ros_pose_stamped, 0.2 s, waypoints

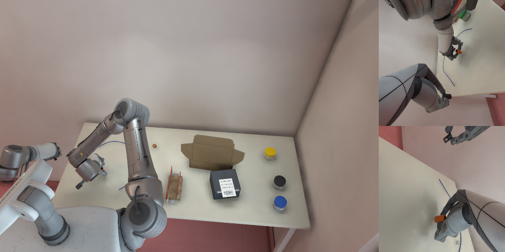R 570 -22 806, 20 -39 -90, 91 42 2, 4, tips 17 36 122, 19 66 124, 7 48 74, -11 45 65. L 607 181 904, 49 11 -86, -30 95 -5, 4, tips 16 -35 135, 17 -64 136, 7 -47 74, -11 -45 66. Base. Camera -338 -274 2061, 67 -12 -74, -16 -99 2
right_pose: {position: {x: 0.5703, y: -0.0222, z: 0.8060}, orientation: {x: 0.526, y: 0.821, z: -0.113, w: 0.192}}
right_gripper: {position: 0.0040}
right_thumb: {thumb_x: 0.0173, thumb_y: 0.0364, thumb_z: 0.1222}
right_index: {index_x: 0.0188, index_y: 0.0658, index_z: 0.1238}
right_middle: {middle_x: 0.0066, middle_y: 0.0475, middle_z: 0.0735}
right_ring: {ring_x: -0.0109, ring_y: 0.0451, ring_z: 0.0653}
left_pose: {position: {x: 0.6066, y: 0.1814, z: 0.9040}, orientation: {x: -0.154, y: 0.953, z: 0.013, w: 0.260}}
left_gripper: {position: 0.0043}
left_thumb: {thumb_x: 0.0160, thumb_y: -0.0352, thumb_z: 0.1347}
left_index: {index_x: 0.0172, index_y: -0.0642, index_z: 0.1359}
left_middle: {middle_x: 0.0069, middle_y: -0.0472, middle_z: 0.0741}
left_ring: {ring_x: -0.0110, ring_y: -0.0446, ring_z: 0.0655}
base: {forward: 0.0000, left: 0.0000, turn_left: 0.000}

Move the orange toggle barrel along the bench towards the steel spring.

right_gripper: {position: 0.0000}
right_thumb: {thumb_x: 0.0164, thumb_y: 0.0399, thumb_z: 0.1215}
right_index: {index_x: 0.0190, index_y: 0.0622, index_z: 0.1221}
right_middle: {middle_x: 0.0066, middle_y: 0.0476, middle_z: 0.0737}
right_ring: {ring_x: -0.0108, ring_y: 0.0450, ring_z: 0.0654}
left_pose: {position: {x: 0.6067, y: 0.1810, z: 0.9039}, orientation: {x: -0.154, y: 0.953, z: 0.013, w: 0.260}}
left_gripper: {position: 0.0000}
left_thumb: {thumb_x: 0.0180, thumb_y: -0.0401, thumb_z: 0.1334}
left_index: {index_x: 0.0178, index_y: -0.0592, index_z: 0.1349}
left_middle: {middle_x: 0.0069, middle_y: -0.0471, middle_z: 0.0745}
left_ring: {ring_x: -0.0110, ring_y: -0.0446, ring_z: 0.0654}
base: {forward: 0.0000, left: 0.0001, turn_left: 0.000}
